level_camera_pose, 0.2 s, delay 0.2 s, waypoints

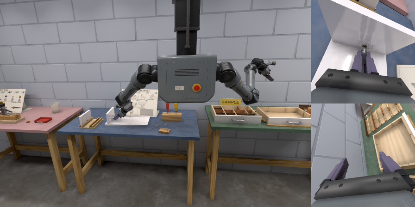R 963 294 1525, 77 55 32, -11 61 -79, 94. L -433 706 1675, -75 63 19, 9 -19 98, 13. Base. Camera 748, -1 32 95, 100 4 0
R741574631577555532489561421094 L392677669425563519509481598013 B500500500

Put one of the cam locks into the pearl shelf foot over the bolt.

L390676669425563520509480598000
